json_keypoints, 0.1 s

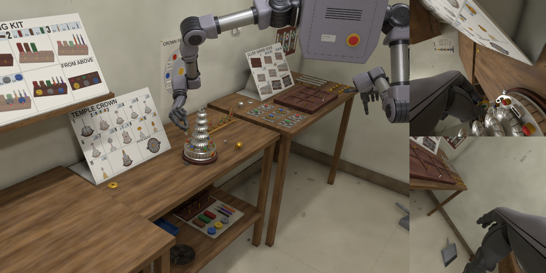R 308 -283 188, 12 -38 -92, 92 -30 25, 96, tips 15 -12 123, 26 105 124, 5 106 125, -16 106 122, -40 102 103. L -51 563 138, -39 -66 -64, 83 -55 5, 0, tips 14 -39 125, 21 -53 126, 5 -55 125, -12 -43 56, -28 -40 51. Base. Camera -1585 289 888, 89 11 -45, 15 -99 5
{"right": {"points": [293.7, -237.9, 297.9, 255.0, -265.5, 173.4, 361.9, -300.4, 202.0], "thumb": [15.0, -12.1, 123.1], "index": [25.9, 105.4, 124.4], "middle": [5.0, 106.3, 125.3], "ring": [-16.1, 106.2, 121.7], "little": [-39.7, 102.0, 103.2]}, "left": {"points": [-3.2, 642.3, 215.4, -42.3, 557.9, 138.9, -58.9, 568.9, 137.9], "thumb": [14.4, -39.4, 124.6], "index": [20.9, -53.2, 126.1], "middle": [5.0, -54.6, 125.2], "ring": [-11.8, -42.8, 55.8], "little": [-27.7, -40.2, 50.6]}, "base": [0.0, 0.0, 0.000]}

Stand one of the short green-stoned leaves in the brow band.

{"right": {"points": [293.3, -238.0, 298.0, 254.6, -265.8, 173.5, 361.5, -300.6, 202.1], "thumb": [15.0, -12.0, 123.1]}, "left": {"points": [-50.4, 627.2, 210.1, -78.6, 540.3, 131.7, -97.2, 547.6, 132.9], "thumb": [16.4, -51.6, 120.2], "index": [19.9, -45.4, 123.1], "middle": [5.0, -51.4, 123.3], "ring": [-11.7, -42.8, 55.7], "little": [-27.3, -39.4, 51.1]}}
